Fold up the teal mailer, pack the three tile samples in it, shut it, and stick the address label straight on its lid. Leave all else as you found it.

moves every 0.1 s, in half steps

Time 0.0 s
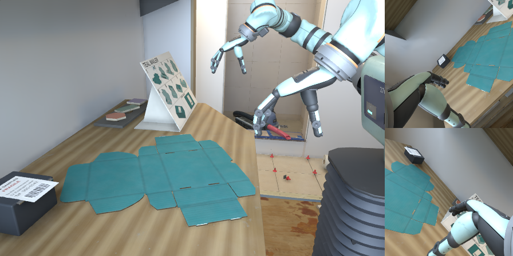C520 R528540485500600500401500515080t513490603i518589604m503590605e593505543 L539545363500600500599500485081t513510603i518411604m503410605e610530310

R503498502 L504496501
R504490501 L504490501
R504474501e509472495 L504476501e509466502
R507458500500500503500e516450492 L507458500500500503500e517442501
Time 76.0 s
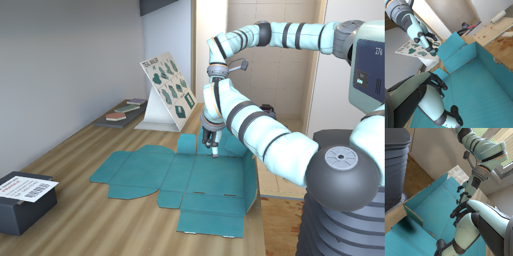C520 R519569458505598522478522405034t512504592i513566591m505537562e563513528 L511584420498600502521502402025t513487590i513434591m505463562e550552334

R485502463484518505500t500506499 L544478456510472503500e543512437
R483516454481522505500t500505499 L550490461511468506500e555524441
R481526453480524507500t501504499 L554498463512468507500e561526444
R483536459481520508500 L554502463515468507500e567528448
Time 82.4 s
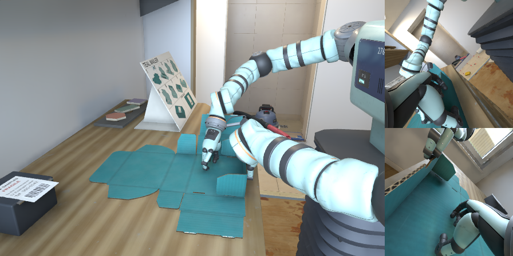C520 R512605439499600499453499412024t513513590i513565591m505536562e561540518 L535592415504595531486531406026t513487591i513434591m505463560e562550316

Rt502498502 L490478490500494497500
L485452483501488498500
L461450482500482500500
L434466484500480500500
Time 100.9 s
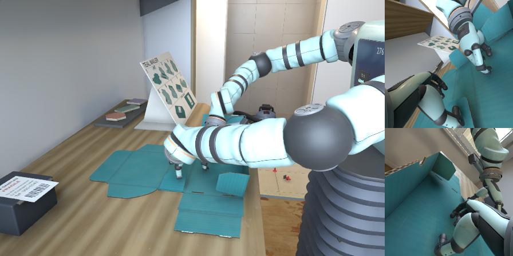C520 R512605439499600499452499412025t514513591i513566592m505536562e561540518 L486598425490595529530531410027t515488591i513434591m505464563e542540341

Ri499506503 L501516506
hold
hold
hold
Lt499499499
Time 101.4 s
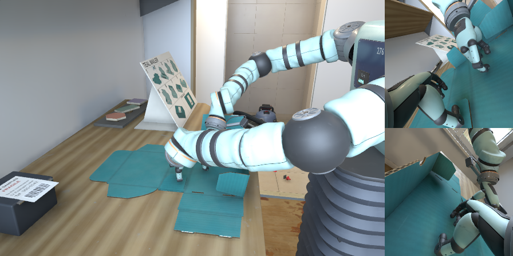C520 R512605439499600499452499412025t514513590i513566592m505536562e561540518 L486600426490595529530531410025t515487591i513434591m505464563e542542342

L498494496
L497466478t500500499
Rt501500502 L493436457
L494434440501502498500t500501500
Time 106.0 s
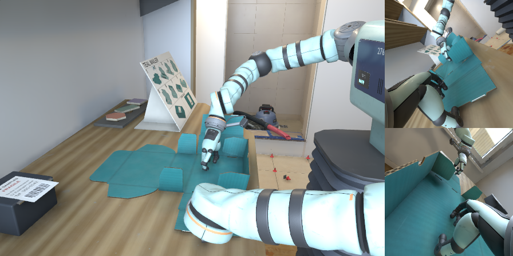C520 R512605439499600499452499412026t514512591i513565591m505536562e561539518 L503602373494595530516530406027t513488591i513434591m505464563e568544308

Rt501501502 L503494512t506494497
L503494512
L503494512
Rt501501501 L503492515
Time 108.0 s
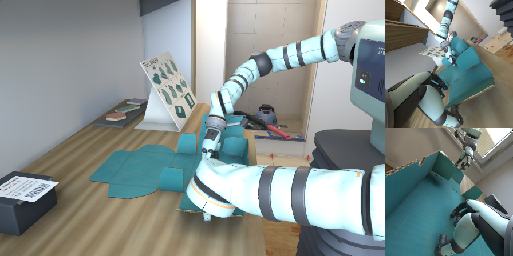C520 R512605439500600500452499412026t513512591i513567591m505536562e561539518 L504593376494595530517530406024t514486590i513434591m505464563e567539306

L508490526
L508486532
Rt504503501 L508484536t504500500
Ri499506504 L507492530
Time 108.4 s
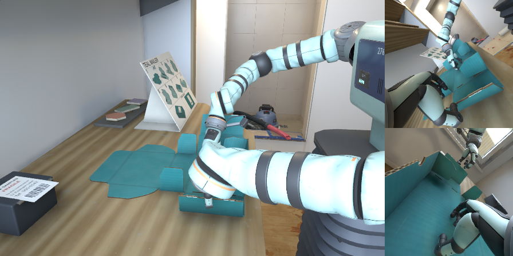C520 R512605439500600499452499412026t514513590i513567591m505536562e561540518 L504589381494595530517530406022t515484589i513434591m505464563e566537306

L506504522t503502501
L507516518t503503501
L505524516t503504502
Ri498505503 L505526514t504505502
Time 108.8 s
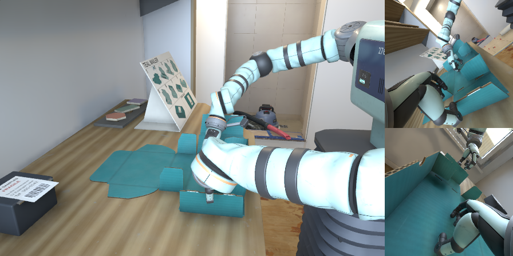C520 R512605439499600499452499412025t514514591i513567592m505536562e561540518 L505588384494595530517530406020t515482588i513434591m505464563e565537307

Ri499505503 Lt503507503
Lt503509503
Rt503501501 Lt502512503
Ri499504503 Lt501514503
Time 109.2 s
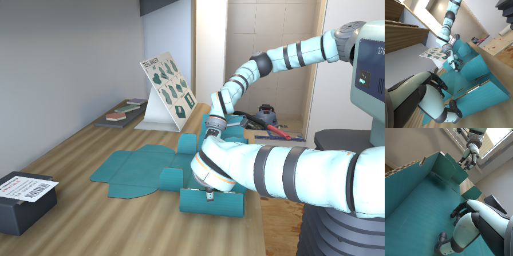C520 R512605439499600499452498412025t515514590i513567592m505536562e561540518 L505588385494595529517530406017t516479588i513434591m505464563e565537307

Lt501516503
Rt502500501 L500526503t503517503
Rt502499501i499503503 Lt503517502
Lt504516501
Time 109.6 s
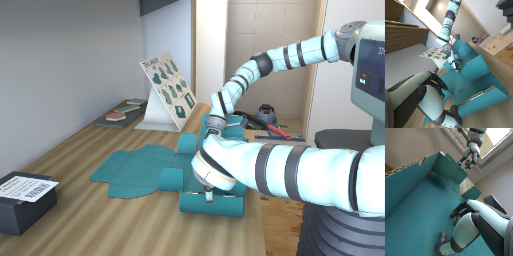C520 R512605439499600499452498412024t515514590i513567592m505536562e561540518 L505587384494595529517530406025t513486590i513434591m505464563e565537307

Lt504512501
Rt501499501
Lt506502500
Lt506497500
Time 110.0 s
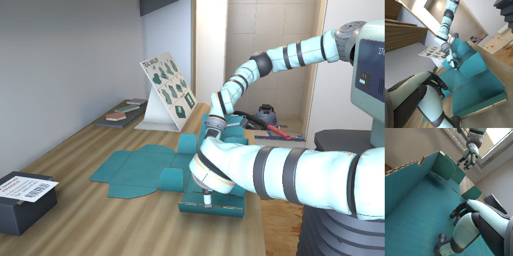C520 R512605439499600499452499412025t515513590i513565592m505536562e561540518 L505589383494596528517528406039t509501591i513434591m505464563e565537307

Lt507494500
Rt500500501 L509520517t506490500i501503501
L519526517506500499500t505486499i501505500
L527532518504502498500
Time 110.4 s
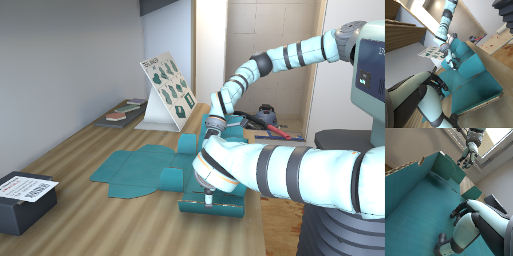C520 R512605439499600499452499412025t515513590i513565592m505536562e561540518 L506589382494596526516527405029t505493591i514438591m505464563e565536306

L521534516502504497500i500505500
Rt500500501i499506503 L512534514504504495500t509496500i500505500
L506532512504504495500t510497501i500505500
Rt499500501 L505532506502504497500i500505500
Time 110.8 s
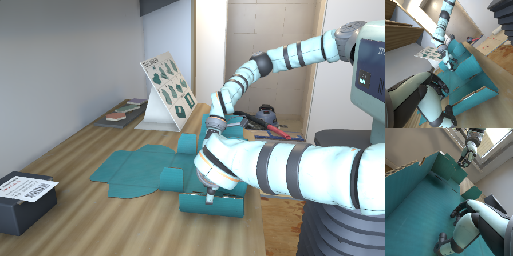C520 R512605439499600499452498412025t515514590i513566591m505536562e561540518 L508589382495597524513525404014t506480587i514444591m505464563e565535306

L505530504501504496500t509500503i501505500
Rt499499501i499505502 L505528504500504497500t508499504i500505500
L505526504500506497500i501505500
L506524502500506497500t507500506i501505500
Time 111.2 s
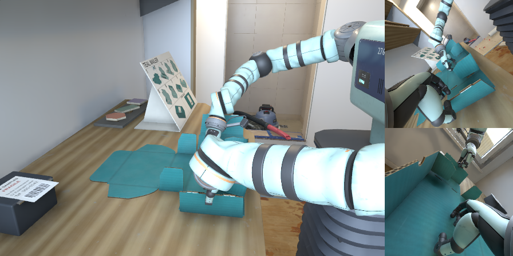C520 R512605439499600499452499412025t515514590i513566591m505536562e561540518 L507591382497597522510523403004t509474583i515449592m505464563e564536307

Ri499504503 L506520499497504498500i501505500
Rt498499502 L506518499497504498500t505502507i500505500
L506518499496504499500t505502507i500505500
L506516499496504499500t505502508i501505500
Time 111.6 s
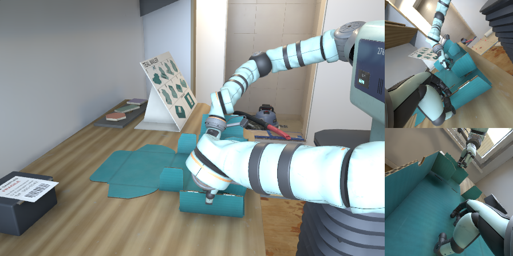C520 R512605439499600499452499412025t515513590i513566591m505536562e561540518 L507591380498598519507520402000t511469583i516455592m505464563e564535308

Rt498499502 L506506505496506499500
L507496510496506499500t503502508i500500499
Rt497498502 L506484515493506500500
L505472519490510500500t502500504
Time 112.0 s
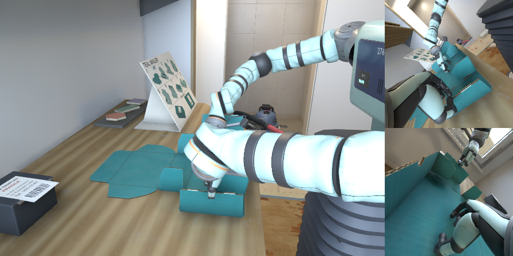C520 R512605439500600499452499412025t515513590i513566591m505536562e561540518 L508588382500599515502515401000t514470590i516455591m505464563e562533309

L505464529483516499500t502497502
L507460540476518502500t501495500
Ri499505503 L506462548473510502500t500495500
L506470548473504502500t500500499
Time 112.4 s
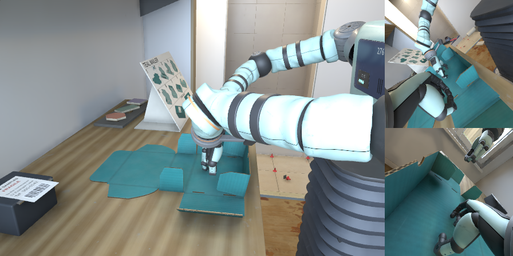C520 R512605439500600499452499412025t515513590i513566591m505536562e561540518 L510581389500600500493500400000t515466590i516455591m505464563e554527314

L507480543479500501500t501494496i501507496m500500498e465466536
Rt496498502 L508486539484500501500t502488492i503513492m500500497e472476534
L505490536487500500500t503485490i504515490
L505492539487500500500t502489494i502510494m500500497
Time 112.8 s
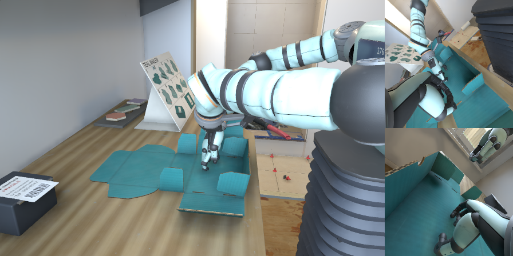C520 R512605439499600499452499412025t515513590i513566591m505536562e561540518 L511577399499599484493484401000t515465590i516457590m505464560e547521322

L508498549484500501500t501494496i501506497m500500497
L509502555485500503500t500498499i500502500
L506502535492500501500t500500499i500499500m500500497
L501500511
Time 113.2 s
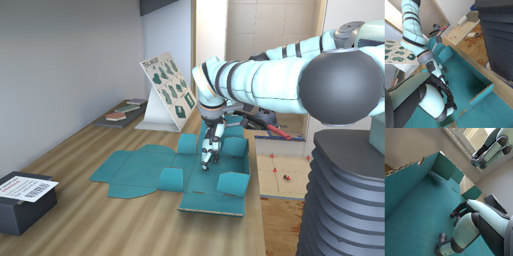C520 R512605439500600499452499412025t515513590i513566591m505536562e561540518 L513578407498597476493476403000t515466590i516456591m505464556e542520331

L500498500500500500500m500499498
Li500501500m500499500
Lt500499500m500500501
Rt495498502 Lt501492496i501508496m500500502
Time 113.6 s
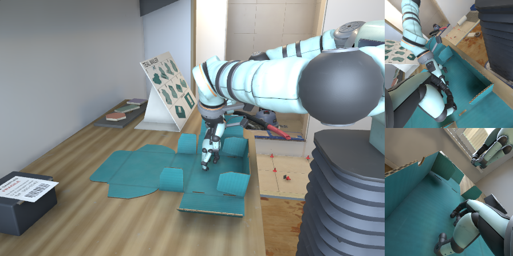C520 R512605439499600499452499413025t515513590i513566591m505536562e561540518 L513577407498597476493476403000t515466589i516456591m505463556e542519332

Li502508495m500500499
Lt501497499i500503498m500500498
Lt501500500i498500500
Rt496497502 Lt501500500
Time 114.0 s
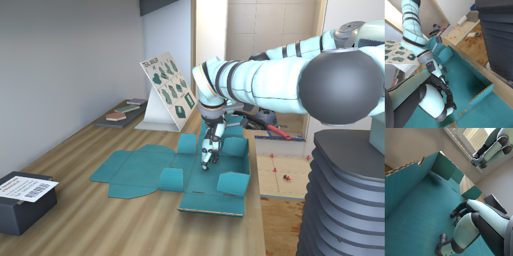C520 R512605439499600499452499412025t513513590i513566591m505536562e561540518 L513578407498597476493476403000t515466589i516456591m505463555e542519332

Rt497497502 L496500495503498500500t500501500i500499500m500500501
L491500475516494499500t500506501i500493500m500500502
Rt497497501 L486502456527488501500t499515502i498483501m500502504
L485502448532486502500t499520501i498479500m500501506
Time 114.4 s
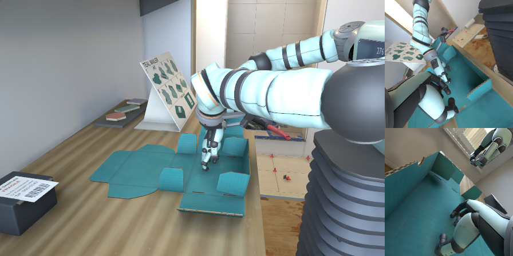C520 R512605439499600499452499412025t513513591i513566591m505536562e561540518 L511578403499599487498487401002t514472591i516449592m505464557e546522324

L485502448534486501500t499516500i498484500m500500505
L485502448534486501500m500499504
Rt498497501 L485504448533486500500
L485506448532486502500
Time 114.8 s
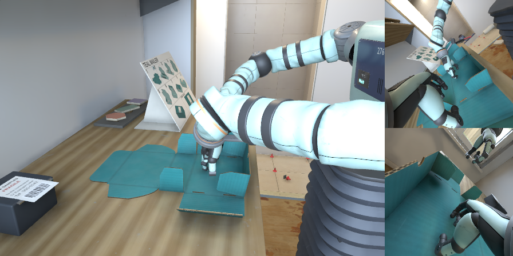C520 R512605439499600499452499412025t513513591i513565591m505536562e561540518 L508578392498599512508512401026t513487591i514434592m505464562e557528311

L483508447529486502500i500501500
L484520442523488500500
Rt499497501 L485532438516492499500
Ri499506503 L488542443509496502500
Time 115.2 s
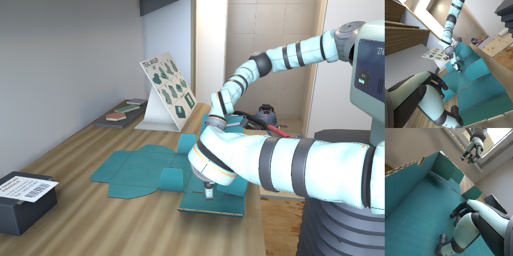C520 R512605439499600499452499412025t513513591i513565591m505536562e561540518 L504584377495595530517530406026t513487591i514434592m505464562e567534305

L491548455e512524497
L494548475500500500500e502522504
L498544493e498524509
Rt499497501 L499536504
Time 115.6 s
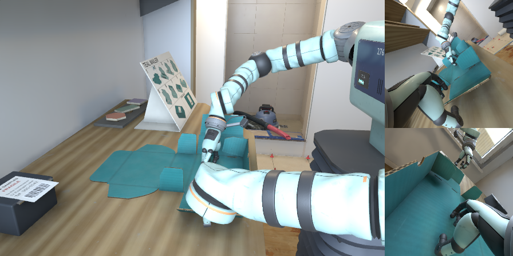C520 R512605439499600499452499412025t513513591i513565591m505536562e561540518 L503594373494595531517531407026t513487591i514434592m505464562e569540305

Rt500497500i499506502 L503526512
L504516521
L503504525
Rt501497501 L505492526
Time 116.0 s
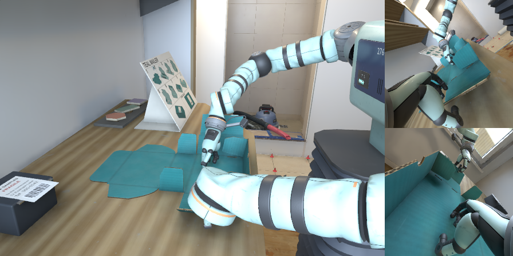C520 R512605439500600499452499412025t513513590i513565591m505536562e561540518 L504597377494595530517531406026t513487591i514434592m505464562e568542307

Ri499507503 L505486526
Rt502496501 L503484525
Rt503496501 L503482525
L503480525t500499500
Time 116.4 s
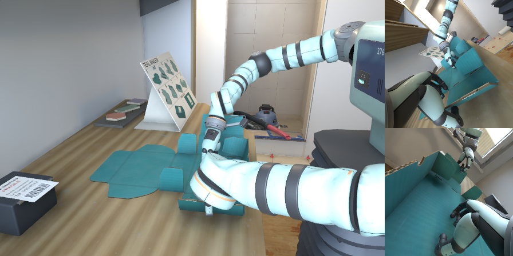C520 R512605439500600500452500412025t514513591i513566591m505536562e561540518 L505594382494595530517531406026t513488591i514434592m505464562e567541307

L505482524
Rt503496500 L502488514
L501496506
Rt504496500
hold
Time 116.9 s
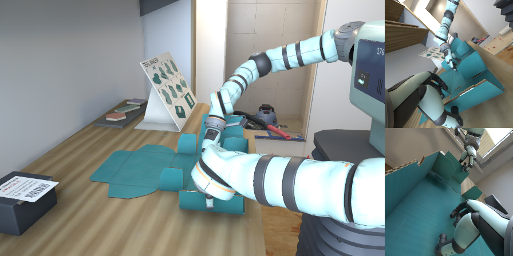C520 R512605439500600499452499412025t514513590i513565591m505536562e561540518 L505592385494595530517531406026t513487591i514434592m505464562e566540308

L502500501i500504500
L509504502498502499500t500501500i500505500
L514506501496502499500t500501500i500505500
L510504497496504499500i500505500
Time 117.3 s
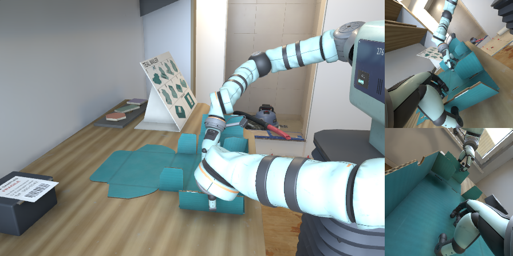C520 R512605439500600499452499412025t514513590i513565591m505536562e561540518 L507593385495596529516529406024t513488591i514439592m505464562e566540307

Rt504497500 L502500494496506499500i501505500
L498498496496504499500i501505500
L498498496496504499500i501505500
Ri498508503 L498498496496504499500i500505500
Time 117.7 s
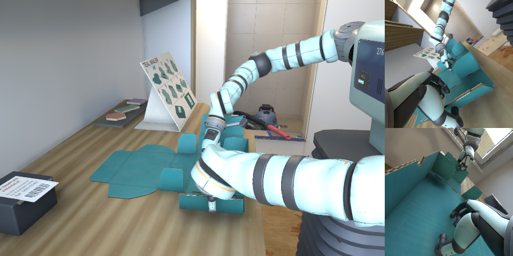C520 R512605439500600499452499412025t514513590i513565591m505536562e561540518 L507593383497597526513526404021t513488591i515446592m505464562e565539308

L498498496496504499500i500505500
L499498494496504499500i500505500
L499498494496504499500i501505500
L498498496494506501500i501505500
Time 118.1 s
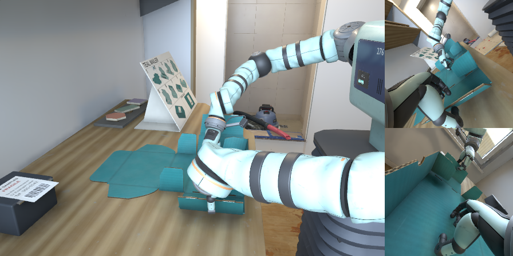C520 R512605439500600499453499412025t514513590i513565591m505536562e561540518 L507593382498597523509523403018t513488591i515452592m505464562e564538308

L498498496493506500500i501505500
Rt504496500 L499498494i500505500
L500496497496504499500t500496499i500502498
L500488503496506499500t501489498i502507495m500500498
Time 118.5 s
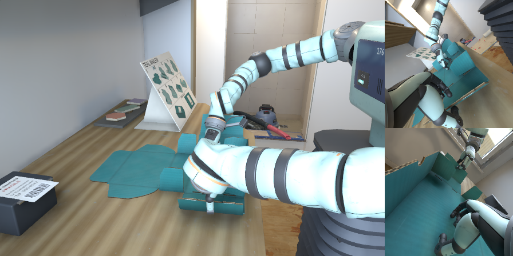C520 R512605439500600499453499412025t514513590i513565591m505536562e561540518 L507593381499598519506519402014t513486590i516456591m505464562e563537309

Ri498509503 L501478508494504501500t502483496i503511491m500500497
L501468511493506500500t502483495i502513491e482472507
L502462517490510500500t501488496i501508495m500500497
L505460529483516499500t502485494i503512493m500500497
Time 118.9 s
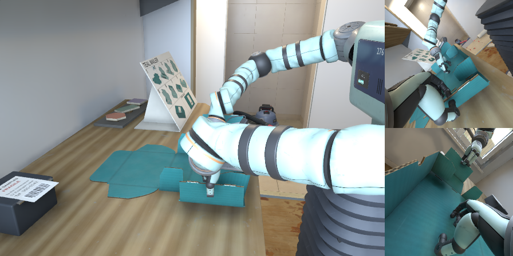C520 R512605439500600499453499412025t514513590i513565591m505536562e561540518 L507586384500599512499512401000t515475590i517463587m505464559e560532310

L505458539474518500500t502485493
L505462546473512502500t502484492i503513490m500500497
L507466550473504502500i503513488
L506476545479500501500t502484490m500500497
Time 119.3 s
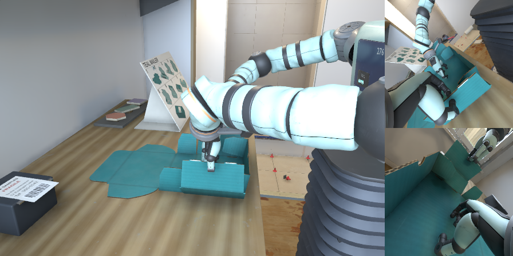C520 R512605439500600499452499412025t514513590i513566591m505536562e561540518 L509579393499600493492493401000t515474591i517463590m506463555e552525317

L507486540484500501500
L506490538486500502500
L507492540486500502500i504514486m500499499
Rt503495500 L508496552484500501500
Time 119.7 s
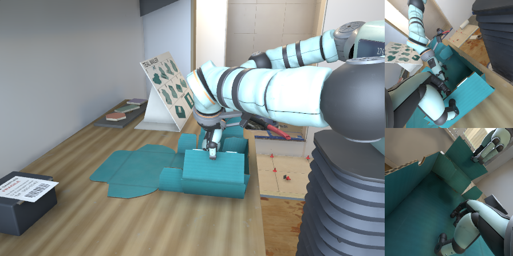C520 R512605439499600499452499412025t514513590i513566591m505536562e561540518 L510577401498598481493481402000t514474591i517462590m506463554e546521325

L509500557484500501500
L505502539
Lt501485491m500500499
hold
